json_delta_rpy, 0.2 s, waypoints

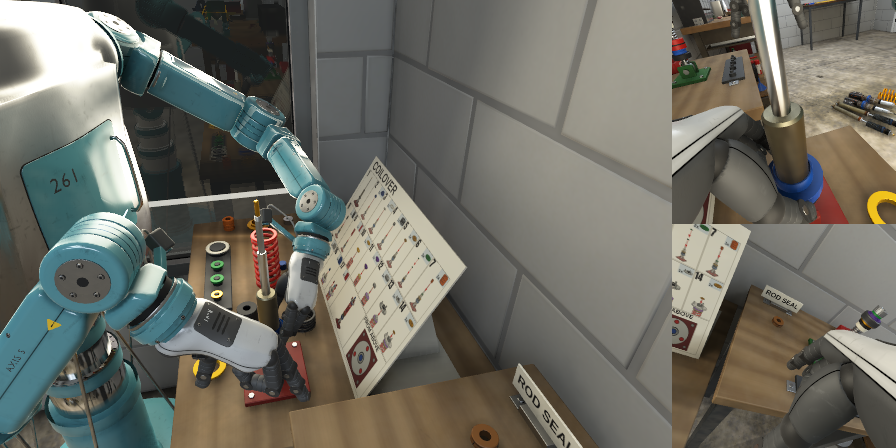R 439 -220 920, 0 14 -99, 100 -4 0, 72, tips 15 -12 123, 16 105 124, 6 44 74. L 404 -17 804, -48 -22 -85, -41 91 0, 34, tips 16 -12 125, 14 -80 125, 6 -44 68. Base. Camera 573 -535 1329, -10 85 -51, 99 12 0

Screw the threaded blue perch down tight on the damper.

{"right": {"position": {"x": 0.0, "y": -0.1, "z": -0.1}, "thumb": {"thumb_x": -0.1, "thumb_y": 0.3, "thumb_z": 0.1}, "index": {"index_x": 0.2, "index_y": 0.1, "index_z": 0.4}, "middle": {"middle_x": 0.0, "middle_y": 0.0, "middle_z": -0.1}}, "left": {"position": {"x": 0.3, "y": -1.3, "z": 0.0}, "rotation": {"roll": 0.5, "pitch": 0.1, "yaw": -18.0}, "grip": 0.21, "thumb": {"thumb_x": 1.7, "thumb_y": -29.4, "thumb_z": -6.0}, "index": {"index_x": 4.1, "index_y": 31.0, "index_z": -6.9}, "middle": {"middle_x": 0.0, "middle_y": 0.0, "middle_z": -2.0}}, "base": {"forward": -0.1, "left": 0.0, "turn_left": 0.0}}
